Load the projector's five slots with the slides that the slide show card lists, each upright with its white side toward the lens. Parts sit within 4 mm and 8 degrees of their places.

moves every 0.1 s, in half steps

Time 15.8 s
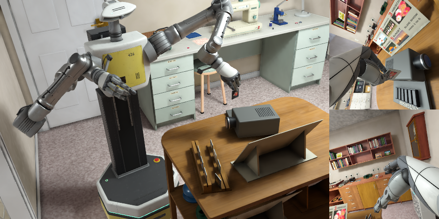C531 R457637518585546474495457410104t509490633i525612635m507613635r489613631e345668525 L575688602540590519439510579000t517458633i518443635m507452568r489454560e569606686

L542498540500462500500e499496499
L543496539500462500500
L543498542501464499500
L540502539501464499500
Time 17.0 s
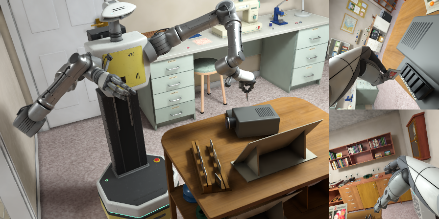C531 R457637518584546473495457410104t509490633i525612635m507613635r489613631e345668525 L593702621511589543401510505000t517458633i518443635m507452568r489454560e573610674

L501552501499470499500
L500548500499480499500
L499540501500492500500
L496528501
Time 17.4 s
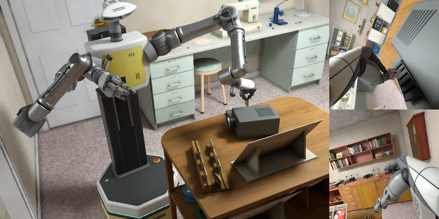C531 R457637517585546473495457410104t509490633i525612635m507613635r489613631e345667525 L594713621506589544401511492000t517458633i518443635m507452568r489454560e575615664

L499510501
L499500501
hold
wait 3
L497496500
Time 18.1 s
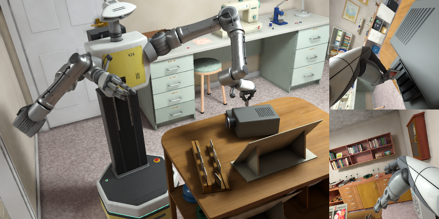C531 R457637518585546473495457410104t509490633i525612635m507613635r489613631e345668525 L594714621506589544401511493000t517458633i518443635m507452568r489454560e575616663

hold
hold
hold
L497500500
L496504499500502503500
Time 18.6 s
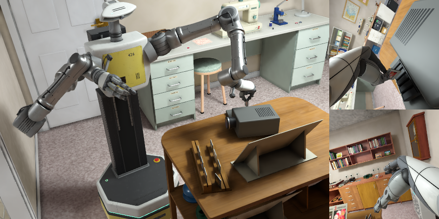C531 R457637518585546474495457410104t509490633i525612635m507613635r489613631e345668525 L593714620506590544401510493000t517458633i518443635m507452568r489454560e575616663

L494508497501504504500e500498489
L496508499
L497508500
L499510501
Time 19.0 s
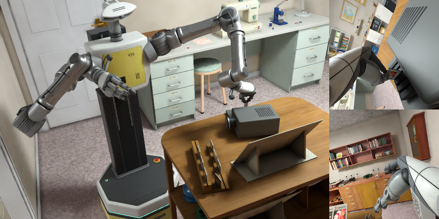C531 R457637517585546474495457410104t509490633i525612635m507613635r489613631e345667525 L593716620505589545401509494000t517458633i518443635m507452568r489454560e575616661

L499508501
L499508501
L499510501
L497510503
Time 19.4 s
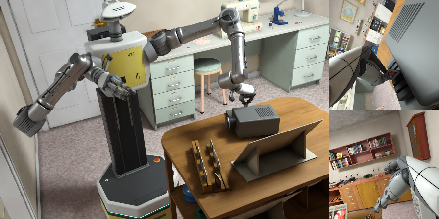C531 R457637518585546474495457410104t509490633i525612635m507613635r489613631e345667525 L593719620505589545401509494000t517458633i518443635m507452568r489454560e575617660

L497508503
L499508501
L499508501
L499508501
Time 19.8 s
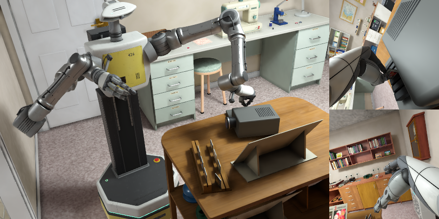C531 R457637518585546474495457410104t509490633i525612635m507613635r489613631e345667525 L593721620505589545401509494000t517458633i518443635m507452568r489454560e575618659

L499510501
L499508501
hold
hold
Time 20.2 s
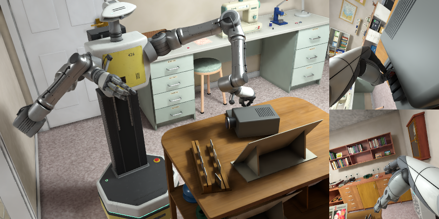C531 R457637518585546474495457410104t509490633i525612635m507613635r489613631e345667525 L593723620505589545401509494000t517458633i518443635m507452568r489454560e575619658

L497498500t500499499i500501500
Lt500503499i500501500
Lt500502499i500501500
L499498501t500502499
